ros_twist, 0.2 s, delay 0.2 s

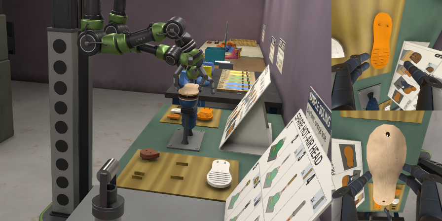R 473 -241 981, -1 0 -100, -99 -16 1, 61, tips 0 -41 145, 12 41 146, -12 33 146. L 498 121 874, 41 -10 -91, 91 3 41, 76, tips 0 47 146, 12 -46 147, -12 -46 147. Base. Camera 655 -1739 1305, -17 95 -27, 98 19 5

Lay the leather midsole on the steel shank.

right_twist: {linear: {x: 0.000, y: 0.002, z: -0.011}, angular: {x: 0.00, y: 0.00, z: 0.00}}
right_gripper: {position: 0.046}
right_thumb: {thumb_x: 0.000, thumb_y: 0.000, thumb_z: 0.000}
right_index: {index_x: 0.000, index_y: 0.000, index_z: 0.000}
right_middle: {middle_x: 0.000, middle_y: 0.000, middle_z: 0.000}
left_twist: {linear: {x: 0.000, y: 0.000, z: 0.000}, angular: {x: 0.00, y: 0.00, z: 0.00}}
left_gripper: {position: 0.077}
left_thumb: {thumb_x: 0.000, thumb_y: 0.000, thumb_z: 0.000}
left_index: {index_x: 0.000, index_y: 0.000, index_z: 0.000}
left_middle: {middle_x: 0.000, middle_y: 0.000, middle_z: 0.000}
cmd_vel: {linear: {x: 0.000, y: 0.000}, angular: {z: 0.00}}
